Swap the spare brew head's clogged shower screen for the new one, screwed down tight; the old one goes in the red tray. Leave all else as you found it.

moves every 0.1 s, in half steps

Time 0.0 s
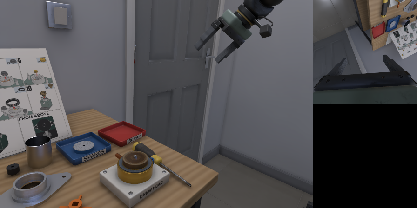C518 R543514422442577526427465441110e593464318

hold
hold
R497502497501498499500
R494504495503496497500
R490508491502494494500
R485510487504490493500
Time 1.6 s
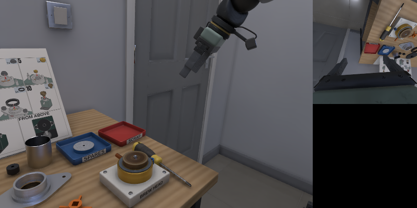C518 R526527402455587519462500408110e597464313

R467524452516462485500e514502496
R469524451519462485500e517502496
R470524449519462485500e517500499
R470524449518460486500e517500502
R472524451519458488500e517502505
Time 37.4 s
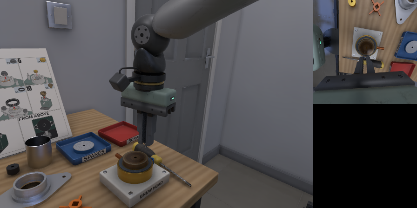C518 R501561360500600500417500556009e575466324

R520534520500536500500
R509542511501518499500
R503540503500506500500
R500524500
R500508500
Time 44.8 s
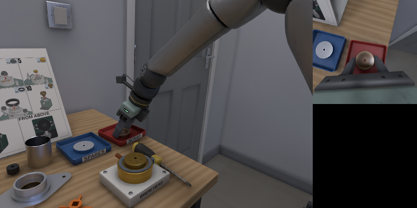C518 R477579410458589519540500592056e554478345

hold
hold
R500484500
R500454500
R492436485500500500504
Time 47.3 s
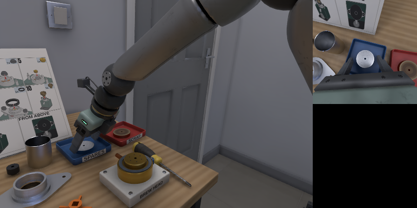C518 R455578385454586520541500591072e547478332

R492518503
R494510500
hold
hold
R500500500500500500480
hold
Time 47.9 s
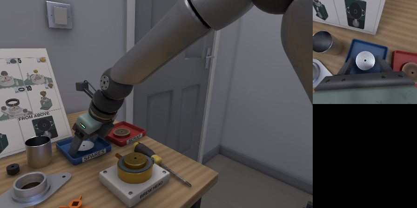C518 R454580385454586521541500591061e545479333

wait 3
R500500500500500500494
hold
hold
R500488500
R500474500
R500456500
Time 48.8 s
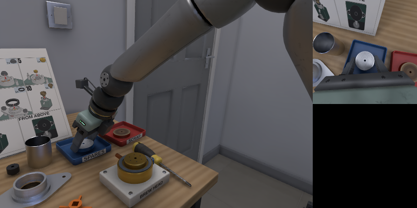C518 R454577385454586520541500591056e546479332

R501440499
R515428489500496500500
R531428477500492500500
R553452459500488500500
R567482445500484500500
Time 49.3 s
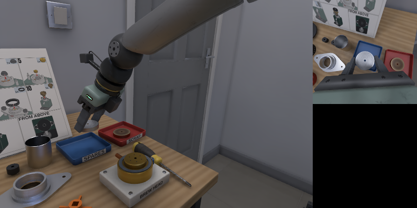C518 R461561380453586518535500594056e559471327

R574494440500484500500
R577498440499484499500
R577500440499482499500
R576500442499482499500
R574500440499482499500
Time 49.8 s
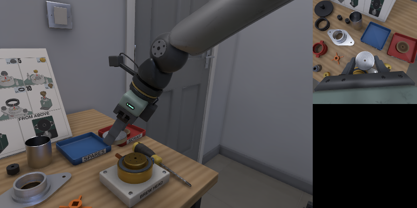C518 R482560363450586510519500598056e581465321

R569504446501484499500
R547518462501490499500
R524530479499494499500
R509522492
R504506498
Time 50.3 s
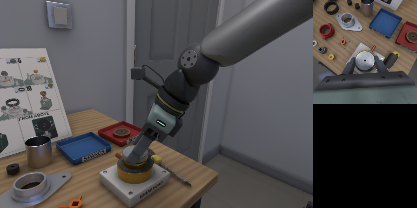C518 R493564354450586505510500599056e591464318

hold
hold
R500506500
R500514500
R500516500
R500514500
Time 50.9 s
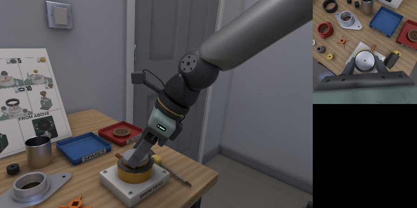C518 R493566354450586505510500599056e589464318

R500508500
hold
R500500500
hold
R500500500501500501512
hold
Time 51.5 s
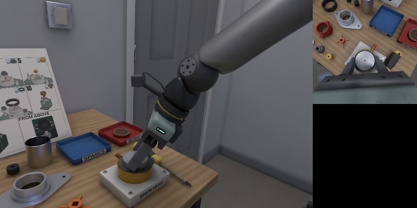C518 R493568354450586506511500599068e589464319

hold
hold
R503496500499498499500
R513480501500494497500
R524464503504488493460
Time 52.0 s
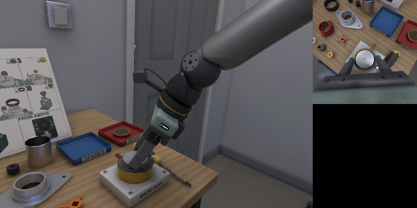C518 R495565354451587504507499600067e591464318

R526470507507470483460
R519488514510452471464
R515500522511444467500
R515502522512444468500
R514502520514444467500
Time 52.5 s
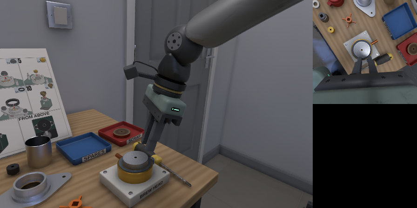C518 R501562359477597496459494591018e586464320

R513504522512444465500
R513514522509448468500
R511522518510456474500
R506534511508474485500e463508502
R502542504
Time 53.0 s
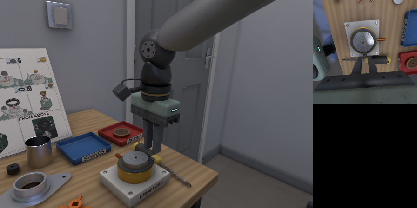C518 R503568363500600500427500569018e573466323

R500538500500500500500
R501526501
R500514500
R500504500500500500482
R500500500
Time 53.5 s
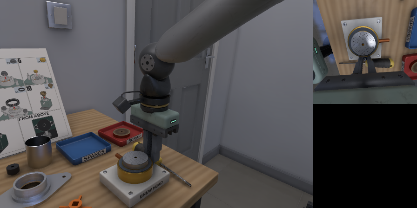C518 R503573363500600500428500569008e570467324

hold
hold
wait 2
R500488500
R500472500500496500500
R500454500500476500500
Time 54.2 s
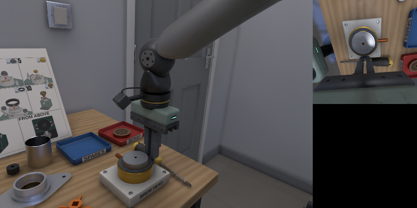C518 R503570363500600500427500568008e572467324

R497444497500452500500
R485454484500432500500
R470474471500420500500
R465490464500418500500
R465498464500424500500
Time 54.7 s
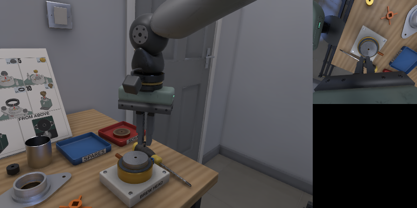C518 R498560358500600500401500510008e574466323

R476512473500448500500
R486522485500472500500
R494516495500488500500
hold
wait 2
R500502500
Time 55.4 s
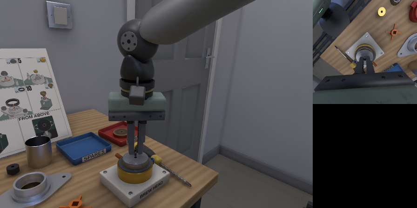C518 R494563354500600500401500483008e571467323

R501506499
R501508499
R500508500
R500508500
R501508501
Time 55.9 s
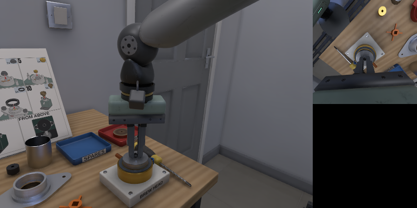C518 R494565354500600500401500483008e570467323

hold
hold
R501502501500548500500
R501502501500598500500
R501502501499614499500
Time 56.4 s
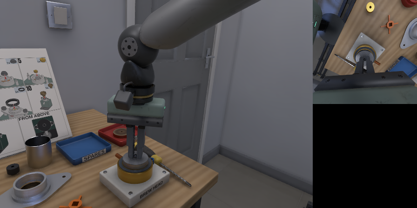C518 R494565354500600500402499520007e570467323

R501502501499614499500
R501502501500614500500
R501502501500616500500
R503500500500616500500
R503500500501614499500e494500489
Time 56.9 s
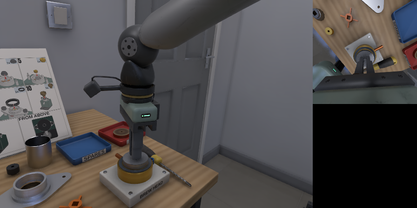C518 R494565354499600500473500596007e569467322

R503500500499614499500
R503500500499614499500
R503500500499614499500
R503500500500614500500
R501500499500616500500
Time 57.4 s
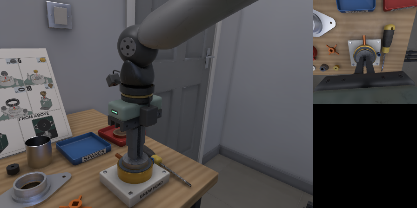C518 R494566354500600500574500568007e568467320

R501500499500616500500
R501500499500614500500
R501500499500614500500e495502488
R501500499499614501500
R501500499499614501500
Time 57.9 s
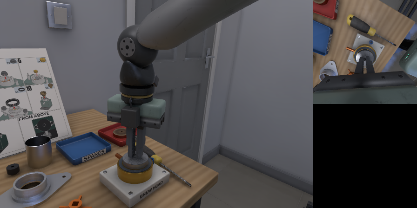C518 R494566354500600501593500464007e567468317

R501500499500614500500
R501500499499614499500
R501500499500614500500
R500500500500606500500
R500500500500566500500
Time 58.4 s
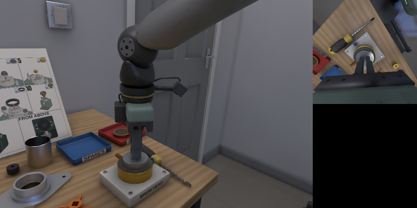C518 R494566354500600500513500401007e566468315

R500500500500522500510
R500500500500502500508
hold
hold
R500500500500492500500
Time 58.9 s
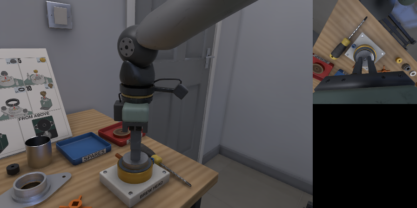C518 R494566354500600500503500400015e566468315

R500500500500450500500
R500500500500406500500
R500500500500388500500e502500504
R500500500500384500500
R500500500500384500500
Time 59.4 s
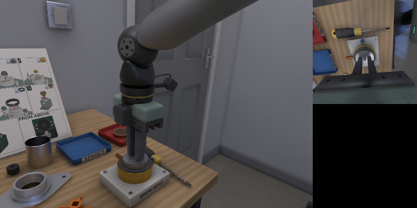C518 R494566354500600500576500435015e567468316

R501500501500384500500
R500500500500384500500
R500500500500384500500
R500500500500384500500
R499500499499384499500
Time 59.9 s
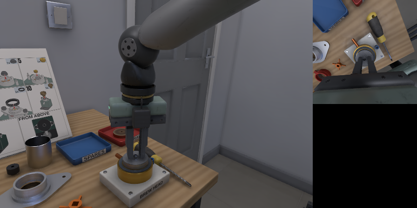C518 R494566354500600500592500540015e568467319

R500500500501384499500
R500500500500384500500
R500498500500384500500
R499500501500386500500
R500500500500386500500
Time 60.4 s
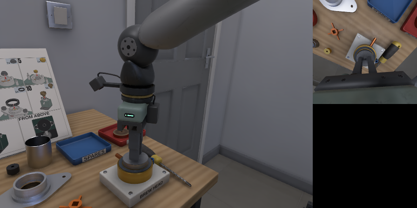C518 R494565354500600500505500600015e569467321

R500500500500384500500
R501500499500384500500
R500500500501384499500
R500500500500384500500e499500499
R500502500500384500500
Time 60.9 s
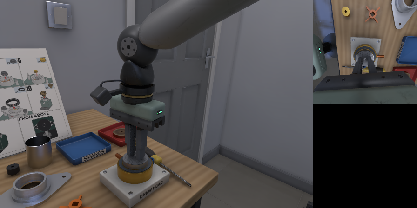C518 R494565354500600500412500548015e569467322

R500502500500384500500
R500500500500384500500
R500500500500384500500
R500500500500394500500
R500500500500434500500
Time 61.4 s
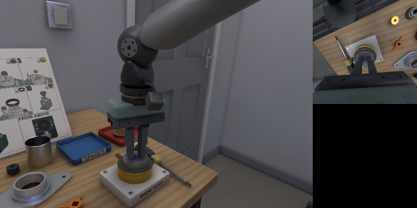C518 R494566354500600500417500444015e570467324

hold
hold
R500500500500500500500
hold
R500500500500500500484
hold
